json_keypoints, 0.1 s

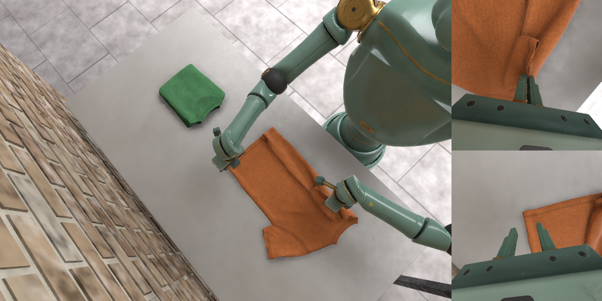R 572 -247 885, 1 0 -100, -100 5 -1, 40. L 390 101 851, 0 0 -100, -100 -3 0, 4. Base. Camera 729 3 1979, -16 -26 -95, -74 67 -6
{"right": {"points": [571.0, -247.0, 1005.0, 602.3, -248.9, 885.4, 542.4, -246.0, 884.7]}, "left": {"points": [390.8, 101.2, 970.5, 378.4, 101.0, 850.6, 402.2, 101.7, 850.5]}, "base": [0.0, 0.0, 0.000]}

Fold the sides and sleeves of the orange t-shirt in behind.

{"right": {"points": [571.0, -246.9, 1005.1, 602.2, -248.9, 885.4, 542.3, -245.9, 884.8]}, "left": {"points": [390.7, 101.7, 966.0, 377.8, 101.4, 846.1, 402.8, 102.2, 846.0]}, "base": [0.3, 0.0, 0.000]}
